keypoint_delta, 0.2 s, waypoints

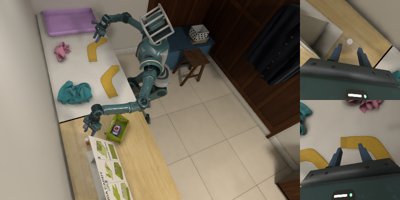R -290 1110 1336, -45 86 -23, -45 0 89, 50. L -196 1159 475, -26 91 -32, -77 1 64, 48. Base. Camera 1300, 15 82 55, 98 -18 0

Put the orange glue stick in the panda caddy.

R500500499499499500500499500 L497512497500500500500500500 B500500500
